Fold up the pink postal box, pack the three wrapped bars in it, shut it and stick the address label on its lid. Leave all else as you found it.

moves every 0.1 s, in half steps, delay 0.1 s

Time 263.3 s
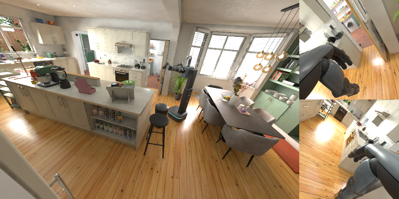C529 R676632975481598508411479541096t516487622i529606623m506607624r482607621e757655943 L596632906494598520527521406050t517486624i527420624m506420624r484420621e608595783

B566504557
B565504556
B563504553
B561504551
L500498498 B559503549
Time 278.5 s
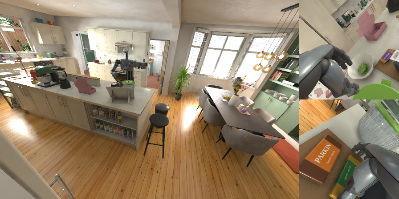C529 R341713788498600495596500471096t517468610i531625611m506626611r480626608e281669874 L389631747487598484562521576050t517486624i527420624m506420624r484420621e483596827

hold
hold
Rt500502504i499493505m500496504r501495504 Lt500505500i500495500m500495500r500495500
Rt500511508i499488509m500490508r501490508 Lt500511500i501489500m500490500r499490500
Rt500513508i499487509m500489509r501489508 Lt500514500i501486500m500486500r499486500
Rt500511506i499487508m500488508r501488508 Lt500511500
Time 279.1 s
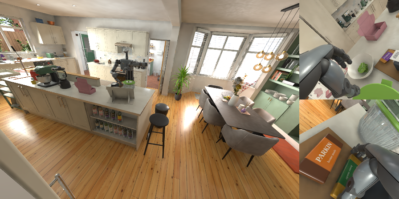C529 R341713788498600495596500471096t517476616i530617618m506618618r481618615e281669874 L389631747487598484562521576068t517495624i527411625m506411624r484411622e483596827

Rt500502502i500497501m500488506r501488506
Rt500495498i500495502m500501499r501495503
Rt500499499i500494502m500503497r499500500
Rt500502500m500504497r500501500
Rt500505502i499493503m500498500r500499500
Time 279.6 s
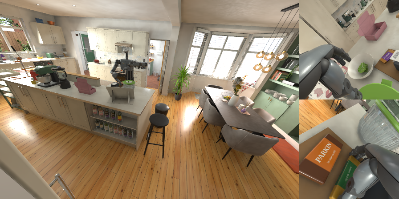C529 R341713788499600495596500471096t517476616i530612620m506615620r482611619e281669874 L389631747487598484562521576079t516502624i528406624m506405624r483405621e483596827

Rt500506503i499491504m500495502
Rt500507503i499490504
Rt500508504i499490504m500496502
Rt500509504i499490504
Rt500510504i499489504m500497501
Rm500498501
hold
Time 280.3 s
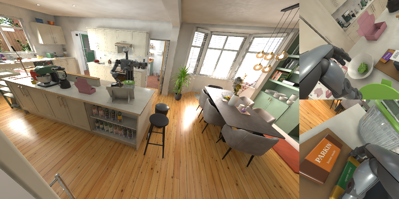C529 R341713788499600495596500470096t516478618i530611621m506609623r482609619e281669874 L389631747487598484562521576080t516502624i528406624m506405624r483405621e483596827

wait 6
R498496500
R498486500
R502460502
R503430508e494496495
R503408510
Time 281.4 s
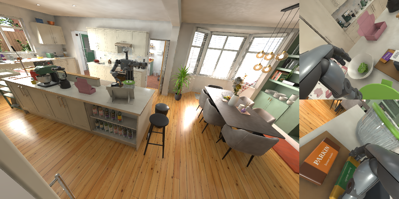C529 R341705789498600495596500470096t516478618i530610621m506609623r482609619e279668874 L389631747487598484562521576080t516502624i528406624m506405624r483405621e483596827

R501398508500502500500
R490398501500508498500
R470406493500518498500
R453416488500526498500
R441428485500532498500
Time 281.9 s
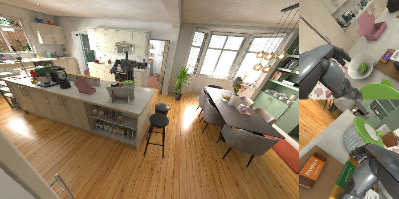C529 R335678788499600495591499459096t516478618i530610621m506609623r482609619e275664870 L389631747487598484562521576080t516502624i528406624m506405624r483405621e483596827

R435436482500536498500 L488514517502496500500
R435440480500536496500e490492499 L468540541504488498500
R435440480500536496500e492492495 L455560558506484497500
R435438480500536498500t502509503e489488491 L450564562508482497500
R435438482500536498500 L447564554508482497500
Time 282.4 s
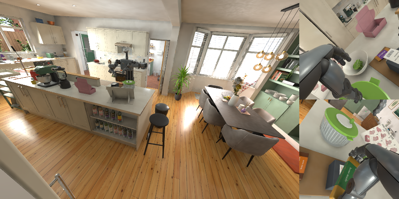C529 R318661783500600495571497430096t516479618i530610621m506609623r482609619e272661869 L380643758490599487553516583080t516502624i528406624m506405624r483405621e481603822

R435440482500536498500 L440564541506482497500
R435440480500536498500 L435564537506482495500
R435440480500536498500 L434564541508482495500
R435438480500536498500 L435564551508482497500
R435438482498536498500t499506503m499497501 L441564561508482497500
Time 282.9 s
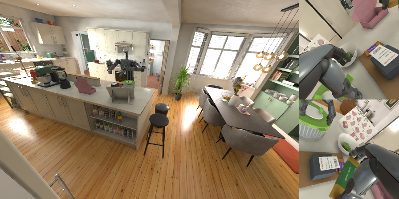C529 R298643777501600495540496408096t518480619i530611621m506610623r482609619e268655864 L362662772496600494537507593080t516502624i528406624m506405624r483405621e465624808

R443444485498530498500 L452556562506486497500
R457458488500524498500 L467542551504488498500e453536486
R467468491500520500500t500515504i499490504m500493502 L476534544504490498500
R469470491500518500500t500514503m500493502 L480532540504492498500
R477476492500512500500t500501501i500504499m500499501r500496502 L482540547504492498500
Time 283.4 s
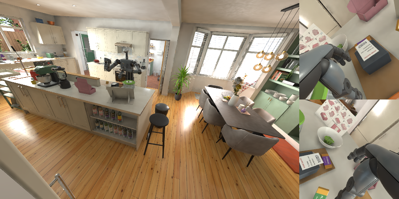C529 R287633774501600495520495402091t517493623i528598626m506603625r482609619e265649860 L354673785499600497527503596080t516502624i528406624m506405624r483405621e452636804

R490490497500506500500t500497500i501507498 L489532535
L495512514502498500500
Rt500498499
Rt500499500
hold
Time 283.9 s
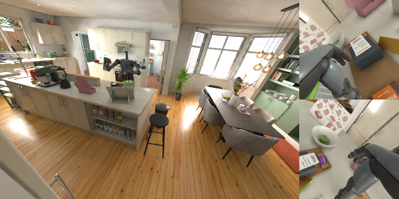C529 R286631773501600495518495402096t517490622i529605624m506605625r482605621e264648859 L352677789499600498525502597080t516502624i528406624m506405624r483405621e449639805

L500500500
hold
hold
hold
hold
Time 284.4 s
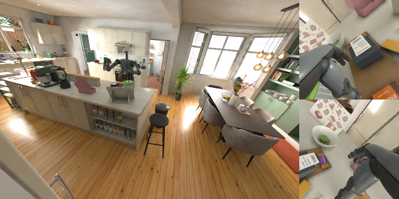C529 R286632773501600495518495402096t517489622i529605624m506605625r482605621e264648859 L352677789499600499525502597080t516502624i528406624m506405624r483405621e449639805

hold
hold
hold
L478504498500516498500t500499500i500502500m500501500r500503500
L456506496500532498500t500494501i500504501m500502501
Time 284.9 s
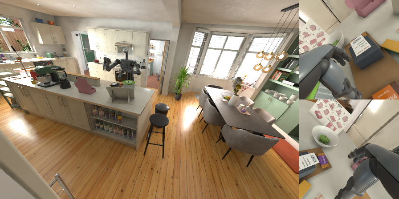C529 R286632773501600495518495402096t517489622i529605624m506605625r482605621e264648859 L351677789500600499530501596079t516501624i528406624m506405624r483405621e448639804

L446506495502536498500t500498500i500502500m500503500r500501500
R498500500 L446506493502536498500t500497500i500503500m500502500r500501500
L446506493502538498500t501493500i500505500m500502500
L448508496502538498500t500500499i500499500m500500501
L448506496502538498500t500502500
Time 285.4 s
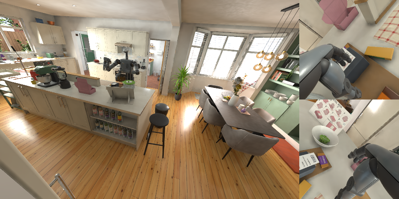C529 R286632773501600495518495402096t517489622i529605624m506605625r482605621e264648859 L336679787502600501561498579068t517495624i527411625m506408625r483408621e441637800

L448506494500536498500e469480481
L448506494500536498500t500502500i500499500
L448508496502538498500m500500499
L448506496502538498500
L448506494502536498500
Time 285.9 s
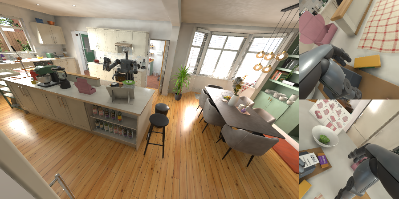C529 R286632773501600495518495402096t517489622i529605624m506605625r482605621e264648859 L320681785506600501587495549074t517498624i528408625m506408624r483408621e431632795

L448506494502536498500
L448508496502536498500
L448508496502536498500
L450514496502536498500
L458538496500532500500
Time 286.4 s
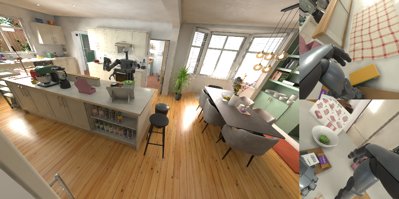C529 R286632773501600495518495402096t517489622i529605624m506605625r482605621e264648859 L307684784508600502598491520074t517498624i528408625m506408624r483408621e417628793

L468568497500524500500
L482590498500512500500
L494594499
L502562500
hold
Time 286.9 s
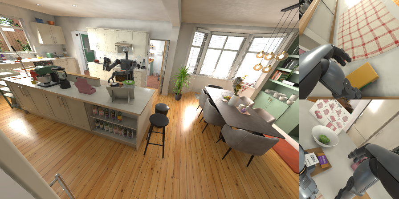C529 R286632773501600495518495402096t517489622i529605624m506605625r482605621e264648859 L303705784509600501599491509074t517498624i528408625m506408624r483408621e409635797

hold
L500498500500500500500
L500500500
hold
hold
hold
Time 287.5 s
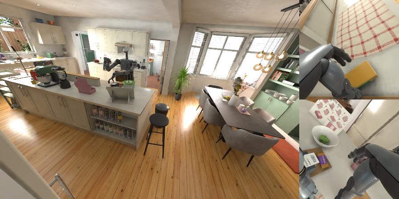C529 R286632773501600495518495402096t517489622i529605624m506605625r482605621e264648859 L303705784509600501599491509074t517498624i528408625m506408624r483408621e409636797

hold
L500500498
hold
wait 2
L500522500500502500500e494500501
L500544498500506500500
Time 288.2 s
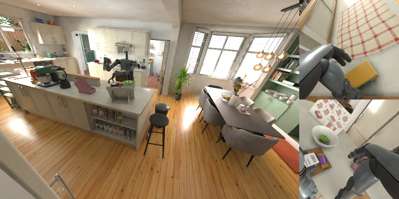C529 R286631773501600495518495402096t517489622i529605624m506605625r482605621e264648859 L303706783509600501599491508074t517498624i528408625m506408624r483408621e409636797

L502542498
L500530500
L500516502
hold
hold
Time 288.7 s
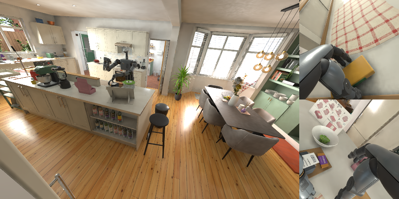C529 R286632773501600495518495402096t517489622i529605624m506605625r482605621e264648859 L303713783509600501599491506074t517499624i528408625m506408624r483408621e407638799

hold
hold
Rt500499500i500501500m500501500
Rt500498500m500502500r500501500
Ri500501500r500502500
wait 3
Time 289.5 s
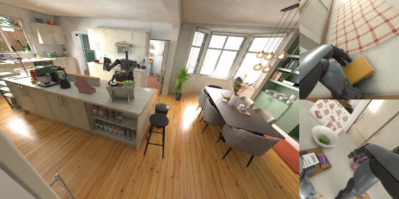C529 R286632773501600495518495402096t517487622i529606624m506607625r482607621e264648859 L303713783509600501599491506074t517499624i528408625m506408624r483408621e407638799

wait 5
Lt500497500i500502500m500503500r500501500
Lt500492500i499507500m500508500r501507500
Lt500488500i499511500m500512500r501511500
Lt500488500i499511500m500512500r501511500
Lt500488500i499511500m500512500r501511500
Lt500490500i499506500m500505500r500505500
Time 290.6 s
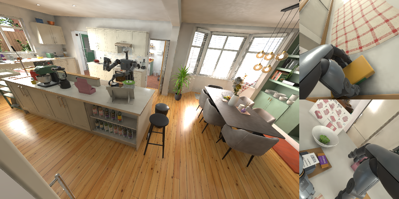C529 R286632773501600495518495402096t517487622i529606624m506607625r482607621e264648859 L303713783509600501599491506052t517488624i527420625m506420625r484420621e407638799

Lt500497500i500501500m500499500r500504500
Lt501490499i500502499m500499499r500501499
Lt501485498i500506499m500502499r500502499
Lt501486498
Lt501485498i499510499m500506499r500502500
hold
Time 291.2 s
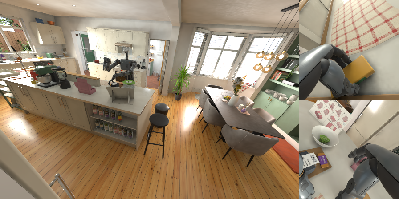C529 R286632773501600495518495402096t517487622i529606624m506607625r482607621e264648859 L303713783509600501599491506049t517486623i527420625m506421624r485421621e407638799

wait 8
L500496500
L500474500
L500446500
L500420500
L502406502
L502400502
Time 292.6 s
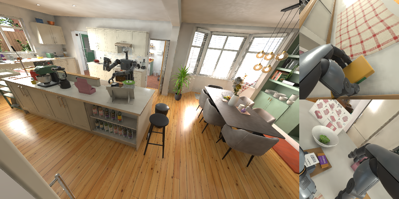C529 R286632773501600495518495402096t517487622i529606624m506607625r482607621e264648859 L303697783508600500599492506049t517486623i527420625m506421624r485422621e410632796

L500404500e510452481
L500438500
L500478502
hold
L500500500
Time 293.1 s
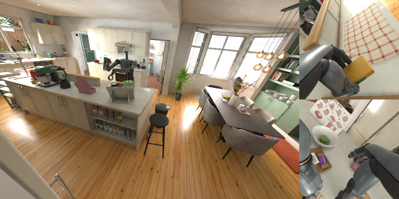C529 R286632773501600495518495402096t517487622i529606624m506607625r482607621e264649859 L303684783509600501599491506049t517486623i527420625m506421624r485422621e412625793

Lt500486498
hold
hold
hold
hold
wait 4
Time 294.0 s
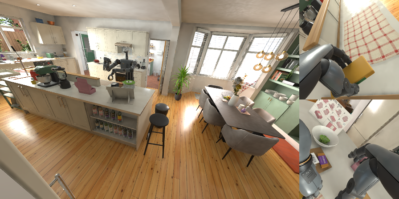C529 R286632773501600495518495402096t517487622i529606624m506607625r482607621e264649859 L303684783509600501599491506049t516486623i526421625m506421624r485421621e411625793

hold
hold
hold
hold
hold
hold
hold
hold
hold
hold
hold
hold
hold
hold
hold
hold
hold
hold
hold
hold
hold
hold
hold
hold
hold
hold
Lt502485498i500508499
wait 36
Lt500486498i500508499
hold
Rt500507502i500495501m500499500r500498500 L502498500
Rt500511502i499491501m500493500r501492500 L529480486500492500500
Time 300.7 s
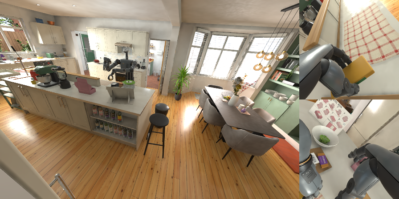C529 R286632773501600495518495402096t517487622i529606624m506607625r482607621e264649859 L303684783509600501599491506049t516486623i526421625m506421624r485422621e412625793

Rm500489500r501488500 L565458471500482502500
Ri499494500 L585448463498478504500
Rt500504501m500501500 L589446464498476502500
Rt500501500m500500499r500499500 L587446463500476502500
R502500502t500502500i500498500m500499499 L583446465500476502500e582468509
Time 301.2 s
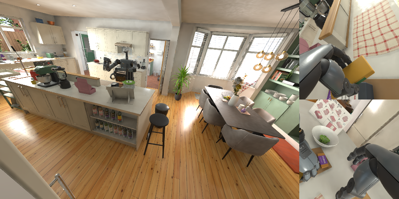C529 R286631773501600495518495402081t517499624i528595625m506598625r483595621e264649859 L322672775506600501597494524049t516486623i526421625m506421624r485422621e434621792

R523522510500506500500t500507501i500496501m500496500 L583446465500476502500e575464513
R556550521502512500500t500499499i500501500 L583446463500476502500
R576562527502514500500t500498500i500501500 L587448463500478502500
R580562529502516500500 L587446463500478500500
R578562529502516500500 L585446463500476500500
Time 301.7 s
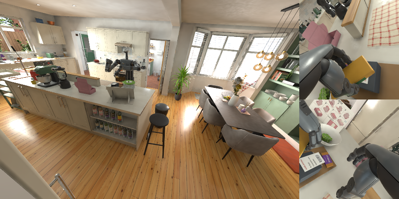C529 R298642778500600496509496400078t517500624i528594625m506595625r483595621e268656865 L345658765504600501589496545049t516486623i526421625m506421624r485422621e454612798

R574564526502514498500t500499500 L583446463500476502500
R573564520502514498500 L583448463500476502500t502485498i500508499r499502500
R575564515502514500500 L583448463498478502500e555456541
R579564513504516500500 L585448463498478502500
R581564517504516498500 L585446463500476502500
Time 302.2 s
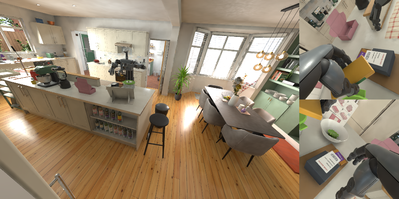C529 R319660784500600498494498400079t517499624i528594625m506595625r483595621e276663868 L369643755501600500577499564049t517486623i526421625m506421624r485422621e470601809

R578566527502514500500 L585448463500476500500
R573566534502514500500 L581448465500476500500
R565570542502512498500 L554464479500484500500
R556574549502510498500 L519486492
R544580552 L500496498498500500500
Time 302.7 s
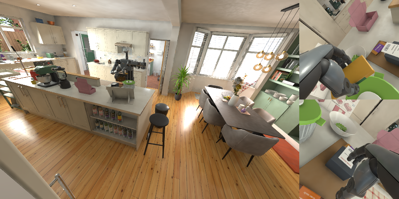C529 R341681795500600500480500402080t517499624i528594625m506595625r483595621e285670873 L388632747500600500564500577049t517486623i526421625m506421624r485422621e477594817

R534584549500502500500
R526590542e494508548
R519590534e491504539
R510562521
hold
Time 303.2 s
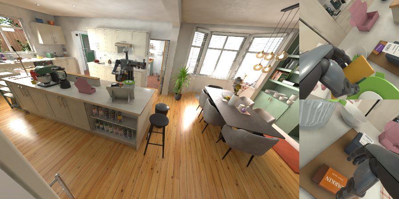C529 R348703805500600500479500402080t517499624i528594625m506595625r483595621e284673885 L388631747500600500564500577049t517486623i526421625m506421624r485422621e477595817

R500502500
hold
R500500500
R502518502
R504542504500498500500
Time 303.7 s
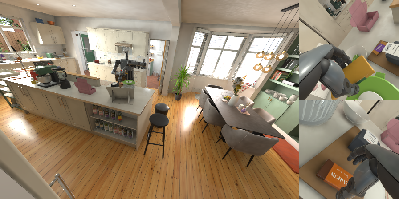C529 R348706805500600500479500402080t517499624i528594625m506595625r483595621e284673886 L388631747500600500564500577049t517486623i526421625m506421624r485422621e477595817

R502544504500496500500
R502534502
R500520500
R500506500
hold
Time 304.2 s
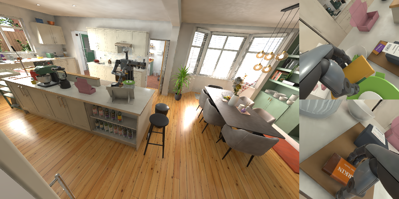C529 R348712806500600500481500402079t517499624i528594625m506595625r483595621e284673887 L388631747500600500564500577049t517486623i526421625m506421624r485422621e477595817

hold
Ri500498500m500499500r500499500
Rt500506500i499493500m500493500r501493500
Rt500511500i499488500m500488500r501489500
Ri499488500m500488500r501489500
Rt500510500i499488500m500488500r501488500
Rt500510500i500496500m500488500r501488500
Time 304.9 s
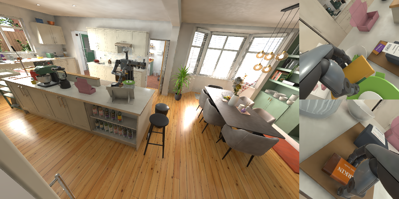C529 R348712806500600500481500402055t516509624i527580625m506581625r484581621e284673887 L388631747500600500564500577049t517486623i526421625m506421624r485422621e477595817

Rt500510500i500503500m500495500r501490500
Rt500498500r500498500
Rt500503499i500496499m500499499r500499500
Rt501509499i499490499m500497499r500498499
Rt501515499i499487499m500496499
